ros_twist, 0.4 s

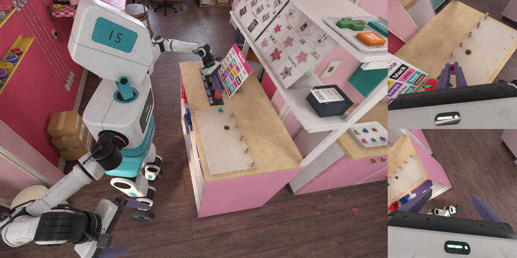R 211 -466 1191, 42 19 -89, -33 -88 -34, 128. L 502 379 1065, 51 -27 -82, -46 -89 0, 15. Base. Camera 378 -573 1878, -2 61 -80, 100 9 4

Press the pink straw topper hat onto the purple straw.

right_twist: {linear: {x: 0.000, y: 0.000, z: 0.000}, angular: {x: 0.00, y: 0.00, z: 0.00}}
right_gripper: {position: 0.128}
left_twist: {linear: {x: -0.079, y: 0.208, z: 0.059}, angular: {x: 0.01, y: 0.00, z: 0.20}}
left_gripper: {position: 0.011}
cmd_vel: {linear: {x: 0.000, y: 0.000}, angular: {z: 0.000}}
